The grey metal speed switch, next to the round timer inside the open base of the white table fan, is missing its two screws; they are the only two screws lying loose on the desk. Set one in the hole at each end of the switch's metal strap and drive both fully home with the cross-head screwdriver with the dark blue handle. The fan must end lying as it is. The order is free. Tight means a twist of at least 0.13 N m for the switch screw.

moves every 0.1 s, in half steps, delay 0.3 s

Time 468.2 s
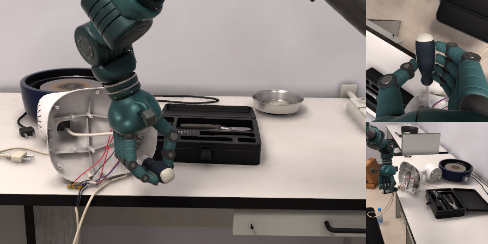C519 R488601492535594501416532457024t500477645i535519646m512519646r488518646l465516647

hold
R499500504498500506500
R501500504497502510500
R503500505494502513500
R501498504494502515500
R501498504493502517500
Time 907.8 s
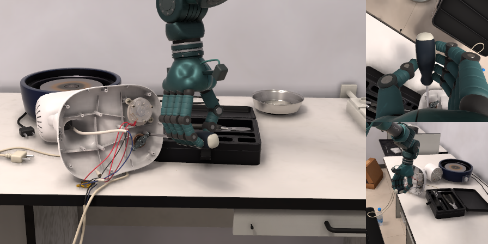C519 R506592507509597477418494444024t500477645i535519647m512520646r488518646l465516646

R503500505483506522500
R501502504483506522500i500487495r500490497l500488495
R503502505486508521500
R503502505486508521500
R503502505485506523500
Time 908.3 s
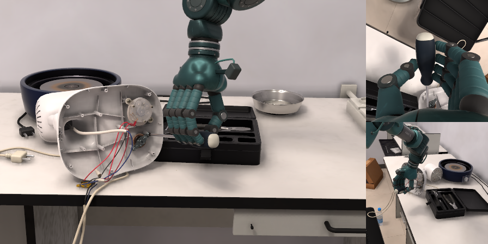C519 R507592507489593464418471451024t500477645i535519647m512520646r488518646l465516646

R503502505485506523500
R501502504483506522500
R501502504484506520500
R503502505486506521500
R503502505486506521500
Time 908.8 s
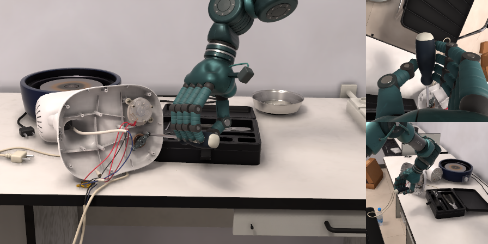C519 R507592508472585455422453459024t500477645i535519647m512520646r488518647l465516646

R501502502485506523500
R501504502483506522500
R501504504484508520500
R501504504486508521500
R503504505485506523500
